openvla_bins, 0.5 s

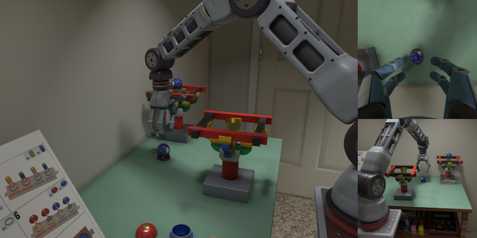R -58 38 1044, 2 95 31, -35 30 -89, 56, tips 18 -36 146, 18 36 147, -18 36 146, -18 -35 146. Base. Camera 1263, -2 -95 -32

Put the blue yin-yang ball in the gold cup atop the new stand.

128 140 133 128 129 128 114 128 128 128 128 128 128 128 128 128 128 128 128 128 128 128
